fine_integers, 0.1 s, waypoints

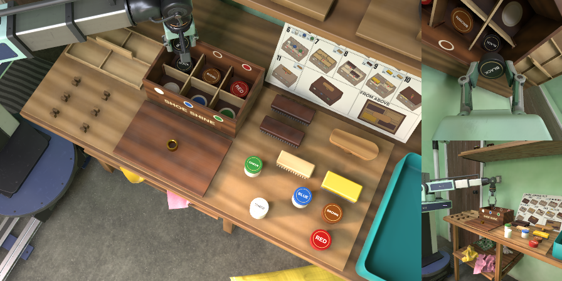R 575 398 147, -9 10 -99, -75 -66 0, 50. Base. Camera 988 -167 1236, -18 31 -93, 89 46 -2
57519,39838,14696,-28045,12733,1880,5028,0,0,0

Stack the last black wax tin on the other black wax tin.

57489,39822,11079,-28108,12677,1819,3742,1,-69,-1
